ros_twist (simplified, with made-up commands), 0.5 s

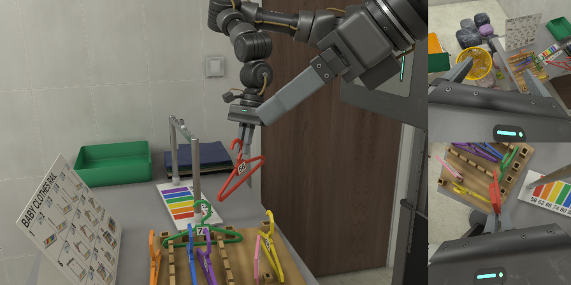R 439 -155 1111, 26 18 -95, 56 -83 0, 8. L 592 451 1379, 59 -50 -64, -64 -77 0, 110. Base. Camera 784 865 1472, -24 -92 -30, -97 26 -3

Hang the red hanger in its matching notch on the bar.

right_twist: {linear: {x: -0.020, y: -0.214, z: 0.059}, angular: {x: -0.06, y: 0.10, z: -0.64}}
right_gripper: {position: 0.007}
left_twist: {linear: {x: 0.000, y: 0.000, z: 0.000}, angular: {x: 0.00, y: 0.00, z: 0.00}}
left_gripper: {position: 0.110}
cmd_vel: {linear: {x: 0.000, y: 0.000}, angular: {z: 0.000}}
